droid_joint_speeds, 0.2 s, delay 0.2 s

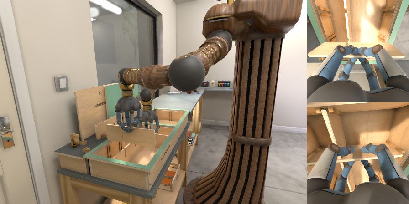R joints 3 65 -101 90 68 -80 -40, 499 188 -17, -5 1 -100, -65 76 4, 36, tips 0 -28 178, 28 0 178, 0 28 179, -25 0 178. L joints 85 76 -101 123 72 -89 84, 505 435 120, 0 -1 -100, -71 -70 0, 8, tips 0 14 176, 12 3 176, -2 -14 176, -13 -3 176. Torso joints 399. Base. Camera 70 1174 452, 36 -91 -22, -93 -36 -3

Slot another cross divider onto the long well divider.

[0.00, 0.00, 0.00, 0.00, 0.00, 0.00, 0.00, 0.82, 0.000, 0.000, 0.000, 0.000, 0.000, 0.000, 0.000, 0.000, 0.000, 0.000, 0.000, 0.000, 0.00, -0.11, -0.14, -0.08, -0.16, 0.08, -0.03, 1.00, 0.000, 0.000, 0.000, 0.000, 0.000, 0.000, 0.005, 0.000, 0.000, 0.000, 0.000, 0.000, 0.000, 0.000, 0.000, 0.00]
